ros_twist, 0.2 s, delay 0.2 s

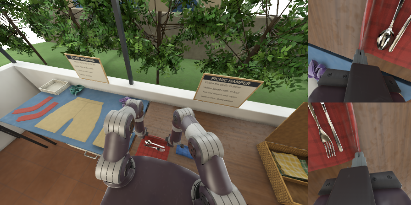R 394 -12 53, 30 16 -94, 95 -6 30, 2. L 403 217 52, 33 2 -94, -94 4 -33, 2. Base. Head 15 48. Camera 19 22 961, 64 17 -75, 26 -97 0

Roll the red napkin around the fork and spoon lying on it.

right_twist: {linear: {x: -0.067, y: -0.002, z: 0.005}, angular: {x: 0.20, y: -0.32, z: 0.00}}
right_gripper: {position: 0.000}
left_twist: {linear: {x: -0.071, y: 0.002, z: 0.001}, angular: {x: 0.05, y: -0.34, z: 0.04}}
left_gripper: {position: 0.000}
cmd_vel: {linear: {x: 0.000, y: 0.000}, angular: {z: 0.00}}
head: {pan: 0.00, tilt: 0.00}
